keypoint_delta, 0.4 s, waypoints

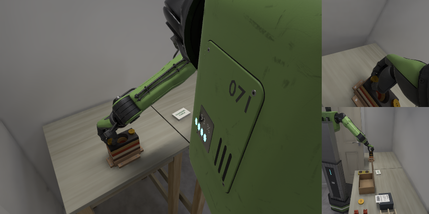R -202 563 505, -1 100 0, -80 -1 60, 15, tips 12 33 123, 24 61 124, 6 65 125, -11 44 55. Base. Camera 686, -1 62 78, 100 2 0

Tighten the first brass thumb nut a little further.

R499500500487500507515501495t510524490i498491496m500486494r500500500 B500500500
